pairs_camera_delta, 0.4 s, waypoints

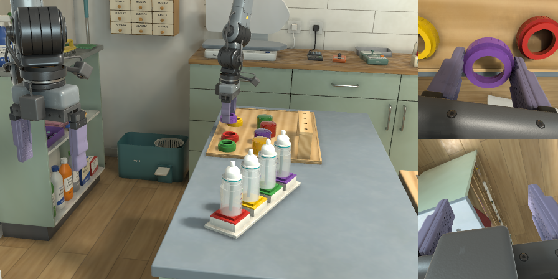R -262 29 842, -2 94 35, -95 -13 29, 94. L 68 -80 1769, -2 94 35, -32 32 -89, 55. Base. Camera 605, 2 -94 -35

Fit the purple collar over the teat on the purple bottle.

R: position x=+0 y=+0 z=-1 | L: position x=+26 y=-8 z=-91 rotation rx=+0.6 ry=-31.6 rz=-11.9 grip=-9 | base forward=+0 left=+0 turn_left=+0.0
